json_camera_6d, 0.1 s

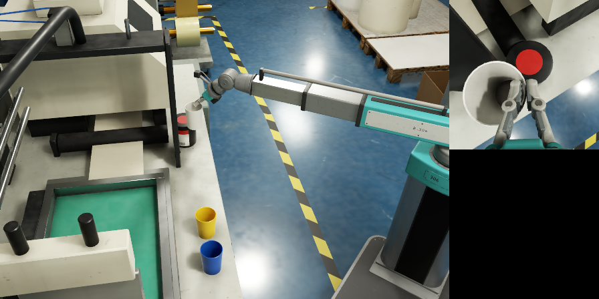R -114 -190 1857, -67 40 63, 34 -59 73, 4. Camera 2117, 0 -78 -63
{"arm": {"position": [-0.114, -0.190, 1.857], "rotation": [-0.663, -0.704, -0.253, 0.343, -0.586, 0.734], "gripper": 0.004}}

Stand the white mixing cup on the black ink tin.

{"arm": {"position": [-0.139, -0.216, 1.887], "rotation": [-0.650, -0.724, -0.232, 0.391, -0.580, 0.715], "gripper": 0.000}}
